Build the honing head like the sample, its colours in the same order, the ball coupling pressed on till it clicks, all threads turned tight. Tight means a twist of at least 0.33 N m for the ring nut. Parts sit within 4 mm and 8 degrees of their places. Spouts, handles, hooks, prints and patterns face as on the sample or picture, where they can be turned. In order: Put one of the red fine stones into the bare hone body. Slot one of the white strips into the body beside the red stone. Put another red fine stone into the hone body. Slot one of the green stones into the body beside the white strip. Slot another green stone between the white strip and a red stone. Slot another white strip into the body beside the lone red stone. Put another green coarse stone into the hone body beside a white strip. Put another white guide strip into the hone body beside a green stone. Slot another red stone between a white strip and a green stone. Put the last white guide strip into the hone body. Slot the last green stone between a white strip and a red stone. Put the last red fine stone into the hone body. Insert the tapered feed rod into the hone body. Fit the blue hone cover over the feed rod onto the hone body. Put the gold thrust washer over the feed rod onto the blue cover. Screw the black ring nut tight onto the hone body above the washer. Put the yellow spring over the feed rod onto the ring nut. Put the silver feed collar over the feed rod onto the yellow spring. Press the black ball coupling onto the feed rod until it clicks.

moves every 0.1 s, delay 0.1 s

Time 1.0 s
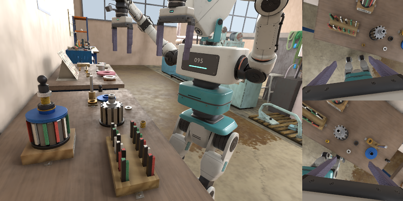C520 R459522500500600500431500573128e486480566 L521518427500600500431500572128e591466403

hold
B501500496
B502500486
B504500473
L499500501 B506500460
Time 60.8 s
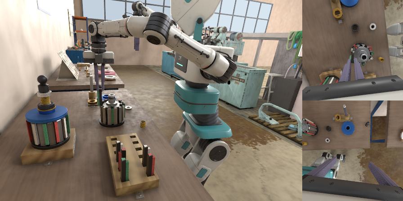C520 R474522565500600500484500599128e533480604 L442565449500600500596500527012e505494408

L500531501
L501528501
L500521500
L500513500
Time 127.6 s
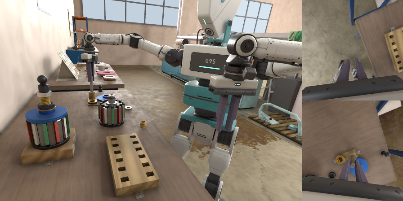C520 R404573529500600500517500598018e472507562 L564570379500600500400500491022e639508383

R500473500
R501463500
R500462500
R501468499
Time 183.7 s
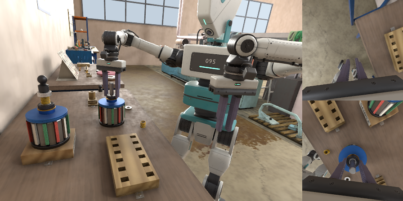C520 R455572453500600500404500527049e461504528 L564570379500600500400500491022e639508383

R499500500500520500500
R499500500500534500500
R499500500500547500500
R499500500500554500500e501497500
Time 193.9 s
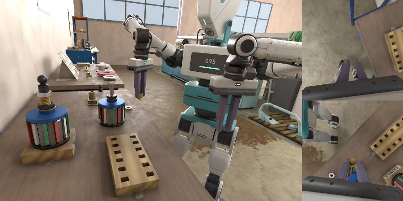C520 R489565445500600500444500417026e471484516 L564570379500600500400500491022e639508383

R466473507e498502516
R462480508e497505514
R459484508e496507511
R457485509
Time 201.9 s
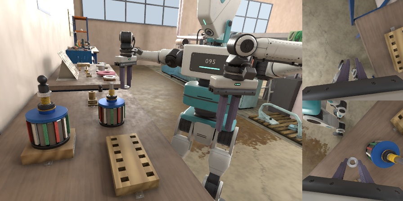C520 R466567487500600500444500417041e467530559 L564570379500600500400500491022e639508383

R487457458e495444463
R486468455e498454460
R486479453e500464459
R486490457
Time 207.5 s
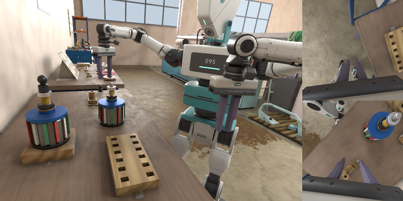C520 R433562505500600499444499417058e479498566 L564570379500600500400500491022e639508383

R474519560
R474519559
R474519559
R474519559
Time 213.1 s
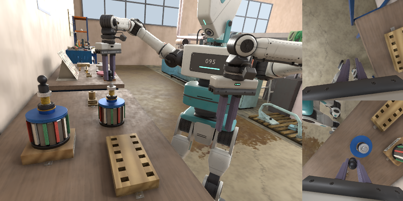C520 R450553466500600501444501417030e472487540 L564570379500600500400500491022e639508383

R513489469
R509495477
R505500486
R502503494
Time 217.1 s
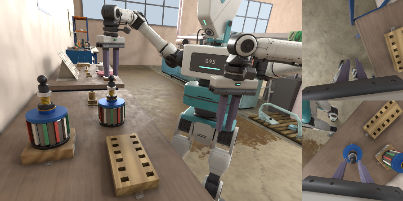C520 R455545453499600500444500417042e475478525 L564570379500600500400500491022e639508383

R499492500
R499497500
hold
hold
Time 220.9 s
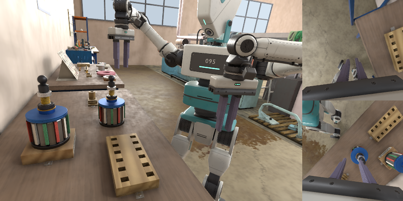C520 R466537463499600499444499417059e478477537 L564570379500600500400500491022e639508383

R502500502500500499500
hold
hold
hold
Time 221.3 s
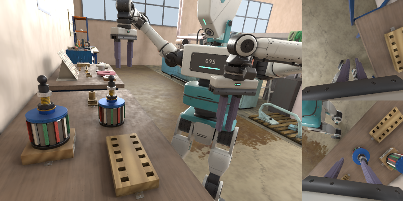C520 R468537464500600499444500417070e479477538 L564570379500600500400500491022e639508383

hold
hold
hold
hold
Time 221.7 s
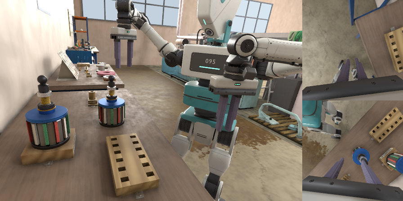C520 R468537464500600500445500417070e479477538 L564570379500600500400500491022e639508383

hold
hold
hold
hold
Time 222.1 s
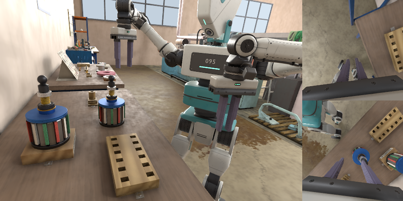C520 R468537464500600500445500417070e479477538 L564570379500600500400500491022e639508383

done
